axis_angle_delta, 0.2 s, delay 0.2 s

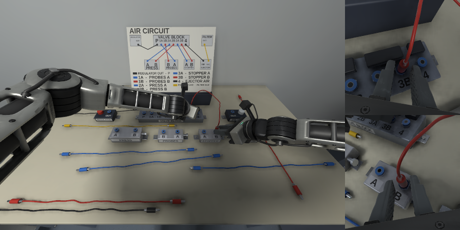R 449 -195 61, 55 46 -70, 64 -76 0, 24. L 564 -81 60, 62 -35 -70, -49 -87 0, 24. Base. Head 0 45. Camera 122 0 475, 71 0 -71, 0 -100 0

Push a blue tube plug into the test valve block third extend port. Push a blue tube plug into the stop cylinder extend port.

right position: -3.2 -2.8 7.1; rotation: -0.73 0.68 -0.05 2.2
left position: -4.3 2.5 6.2
base: 0.0 0.0 0.0
